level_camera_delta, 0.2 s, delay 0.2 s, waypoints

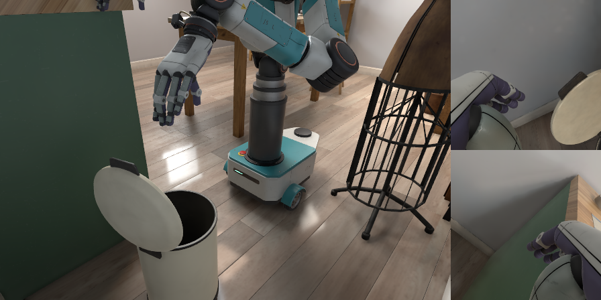R -291 31 890, 0 100 0, -71 0 -71, 93, tips 15 -10 122, 21 103 119, 4 105 123, -13 105 119, -28 101 98. L -92 199 521, 1 100 0, 53 0 85, 93, tips 15 10 122, 21 -103 119, 4 -105 123, -13 -106 119, -28 -102 98. Camera 916, 0 49 87, 100 0 0

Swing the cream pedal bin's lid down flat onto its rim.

R500500500 L451520494500495500500
